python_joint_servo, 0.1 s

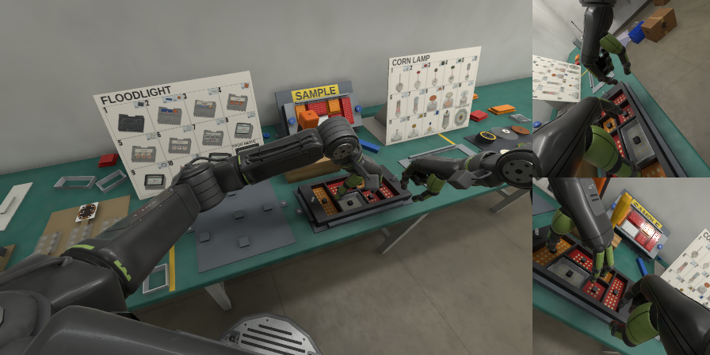R joints 46 61 -36 108 71 -71 7, 497 -284 88, 1 1 -100, 88 47 1, 13, tips 15 27 124, 15 66 125, 6 43 74, -10 40 66, -22 39 60. L joints 66 1 -64 83 54 -73 10, 482 -151 69, 2 0 -100, -49 87 -1, 90, tips 15 6 125, 24 -99 126, 7 -100 125, -10 -40 66, -21 -39 60. Torso joints 344. Base. Head 12 48. Camera 100 14 506, 65 14 -74, 21 -98 0
right.servo_j([0.804, 1.070, -0.633, 1.892, 1.233, -1.238, 0.121])
right.gripper.move(0.013)
right.move_thumb(0.015, 0.027, 0.124)
right.move_index(0.015, 0.066, 0.125)
right.move_middle(0.006, 0.043, 0.074)
right.move_ring(-0.010, 0.040, 0.066)
right.move_little(-0.022, 0.039, 0.060)
left.servo_j([1.148, 0.025, -1.124, 1.455, 0.943, -1.266, 0.174])
left.gripper.move(0.090)
left.move_thumb(0.015, 0.006, 0.125)
left.move_index(0.024, -0.099, 0.126)
left.move_middle(0.007, -0.100, 0.125)
left.move_ring(-0.010, -0.040, 0.066)
left.move_little(-0.021, -0.039, 0.060)
torso.move(0.344)
base.move(0.000, 0.000, 0.000)
head.move(0.210, 0.839)

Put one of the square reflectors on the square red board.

right.servo_j([0.769, 1.117, -0.615, 1.978, 1.291, -1.226, 0.085])
right.move_thumb(0.015, 0.026, 0.124)
right.move_middle(0.006, 0.043, 0.073)
right.move_little(-0.021, 0.039, 0.060)
left.servo_j([1.135, 0.097, -1.108, 1.566, 0.936, -1.308, 0.228])
left.gripper.move(0.091)
left.move_little(-0.021, -0.039, 0.059)
